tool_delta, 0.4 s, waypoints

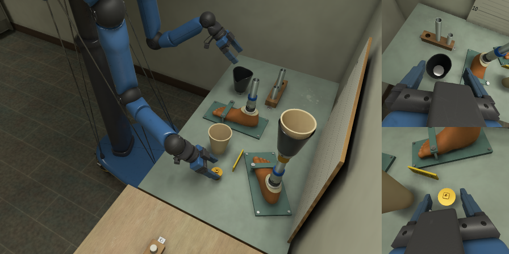R 96 984 668, 71 71 1, 1 0 -100, 70. L 227 806 1214, 67 70 -23, -32 0 -95, 94. Base. Camera 1044, 0 74 67, 100 0 0

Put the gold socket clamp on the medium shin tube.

R487500529 L500500500 B500500500
